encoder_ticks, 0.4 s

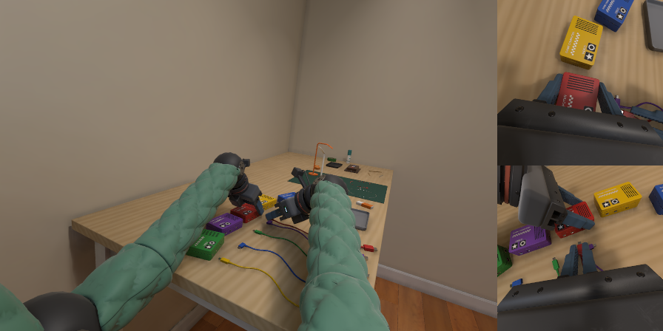R joints 50 -8 -19 49 55 -70 116, 1017 172 38, 17 78 -60, 98 -21 0, 10. L joints 39 -9 17 73 -7 -68 -15, 1055 268 22, 66 -2 -75, -2 -100 1, 63. Torso joints 730. Camera 346 -148 360, 83 51 -23, 54 -83 9
2612,1956,1831,2603,2679,1250,3370,10,2490,1946,2236,2879,1967,1273,1874,63,730

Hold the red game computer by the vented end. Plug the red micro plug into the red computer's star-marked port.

2633,1935,1824,2543,2713,1202,3279,0,2490,1949,2235,2878,1979,1269,1861,53,730
